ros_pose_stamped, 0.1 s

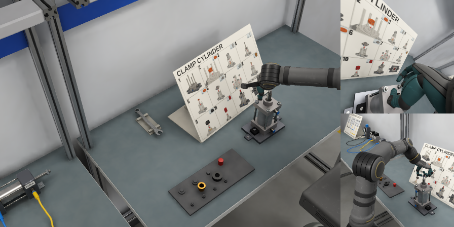R 483 107 178, 0 0 -100, 69 -72 0, 11, tips 14 23 91, 15 56 91, 6 36 62. Base. Camera -191 990 1220, 56 -40 -72, -61 -79 -3
pose: {position: {x: 0.4830, y: 0.1071, z: 0.1783}, orientation: {x: -0.928, y: -0.372, z: -0.001, w: 0.000}}
gripper: {position: 0.0107}
thumb: {thumb_x: 0.0142, thumb_y: 0.0226, thumb_z: 0.0907}
index: {index_x: 0.0148, index_y: 0.0557, index_z: 0.0914}
middle: {middle_x: 0.0056, middle_y: 0.0361, middle_z: 0.0625}
base: {forward: 0.0000, left: 0.0000, turn_left: 0.000}

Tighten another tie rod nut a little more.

pose: {position: {x: 0.4738, y: 0.0982, z: 0.2166}, orientation: {x: -0.928, y: -0.373, z: 0.000, w: 0.000}}
thumb: {thumb_x: 0.0139, thumb_y: 0.0224, thumb_z: 0.0907}
index: {index_x: 0.0149, index_y: 0.0555, index_z: 0.0914}
middle: {middle_x: 0.0056, middle_y: 0.0361, middle_z: 0.0618}
base: {forward: -0.0001, left: -0.0002, turn_left: 0.000}
